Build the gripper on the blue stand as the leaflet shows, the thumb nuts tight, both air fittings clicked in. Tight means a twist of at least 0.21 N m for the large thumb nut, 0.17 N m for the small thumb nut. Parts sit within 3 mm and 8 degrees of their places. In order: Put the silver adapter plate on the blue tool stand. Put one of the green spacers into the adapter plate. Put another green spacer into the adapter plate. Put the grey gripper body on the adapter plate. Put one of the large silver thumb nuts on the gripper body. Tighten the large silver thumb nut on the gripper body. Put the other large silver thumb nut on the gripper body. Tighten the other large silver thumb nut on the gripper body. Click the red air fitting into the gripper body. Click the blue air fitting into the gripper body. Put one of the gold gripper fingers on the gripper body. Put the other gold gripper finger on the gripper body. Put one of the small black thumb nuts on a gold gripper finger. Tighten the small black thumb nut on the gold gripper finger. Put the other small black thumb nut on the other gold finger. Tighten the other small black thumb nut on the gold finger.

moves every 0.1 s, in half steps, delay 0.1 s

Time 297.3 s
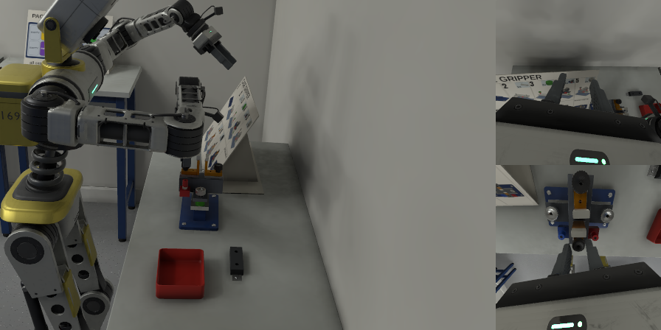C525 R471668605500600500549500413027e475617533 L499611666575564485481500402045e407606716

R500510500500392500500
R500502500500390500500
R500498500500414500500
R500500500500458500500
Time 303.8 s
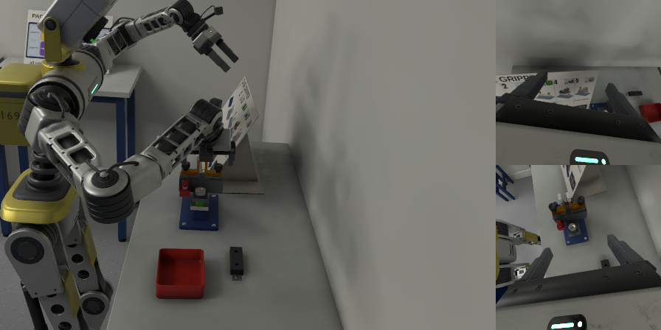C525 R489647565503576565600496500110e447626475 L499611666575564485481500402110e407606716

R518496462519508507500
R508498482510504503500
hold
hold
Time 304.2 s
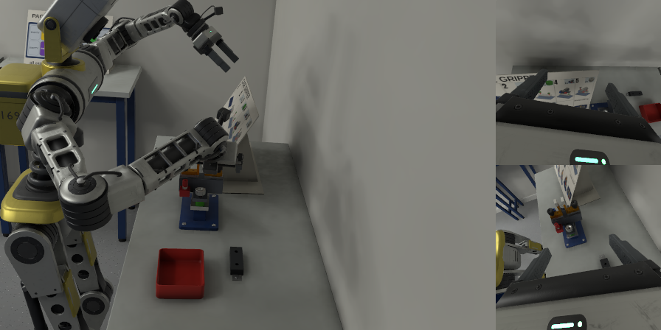C525 R492646557504567574600500495110e438627469 L499611666575564485481500402110e407606716

hold
hold
hold
hold
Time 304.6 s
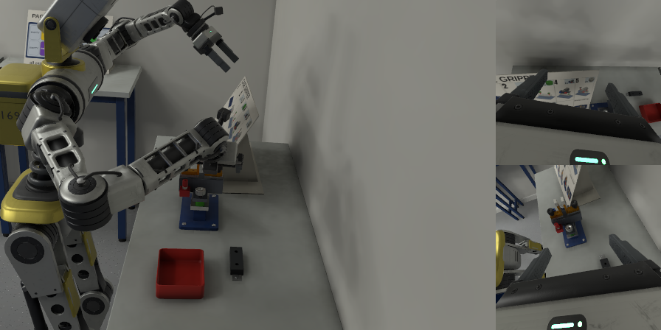C525 R492646557504567574600500495110e438627469 L499611666575564485481500402110e407606716

hold
hold
hold
hold
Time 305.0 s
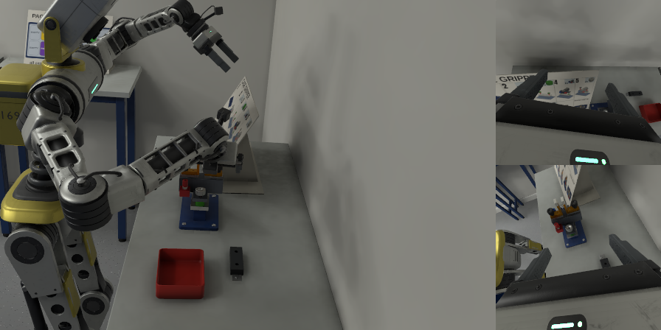C525 R492646557504567574600500495110e438627469 L499611666575564485481500402110e407606716

done
